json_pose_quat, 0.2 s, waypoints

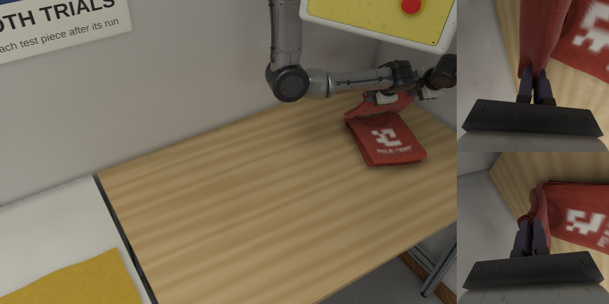R 380 -109 185, 44 38 -82, -62 -53 -58, 7. L 281 3 185, 44 38 -81, -62 -53 -58, 8. Base. Camera -895 -147 998, 62 36 -70, 50 -87 0
{"right": {"position": [0.380, -0.109, 0.185], "rotation": [0.276, -0.866, 0.398, -0.126], "gripper": 0.007}, "left": {"position": [0.281, 0.003, 0.185], "rotation": [0.277, -0.866, 0.396, -0.126], "gripper": 0.008}, "base": [0.000, 0.000, 0.000]}

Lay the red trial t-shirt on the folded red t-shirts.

{"right": {"position": [0.368, -0.119, 0.173], "rotation": [0.276, -0.866, 0.397, -0.127], "gripper": 0.005}, "left": {"position": [0.270, -0.007, 0.173], "rotation": [0.277, -0.867, 0.395, -0.126], "gripper": 0.005}}
